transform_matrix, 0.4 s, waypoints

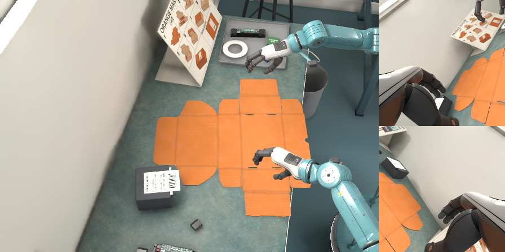R 647 -194 980, 44 8 -89, 82 38 44, 53, tips 15 13 125, 21 81 125, 4 81 125. L 562 195 982, 44 -8 -89, -81 38 -44, 53, tips 15 -12 124, 21 -80 126, 4 -81 125. Base. Camera 577 889 2114, 18 -57 -80, -97 -23 -5
right matrix: -0.371 0.817 0.441 0.647 0.923 0.376 0.078 -0.194 -0.102 0.436 -0.894 0.980; gripper: 0.053; thumb: 0.015 0.013 0.125; index: 0.021 0.081 0.125; middle: 0.004 0.081 0.125
left matrix: -0.376 -0.814 0.443 0.562 -0.921 0.382 -0.079 0.195 -0.105 -0.438 -0.893 0.982; gripper: 0.053; thumb: 0.015 -0.012 0.124; index: 0.021 -0.080 0.126; middle: 0.004 -0.081 0.125
base: 0.000 0.000 0.000

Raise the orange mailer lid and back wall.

right matrix: -0.371 0.817 0.442 0.646 0.923 0.376 0.078 -0.193 -0.102 0.437 -0.894 0.895; index: 0.021 0.080 0.126
left matrix: -0.376 -0.813 0.444 0.561 -0.921 0.383 -0.080 0.194 -0.105 -0.438 -0.893 0.896; gripper: 0.054; index: 0.021 -0.081 0.126
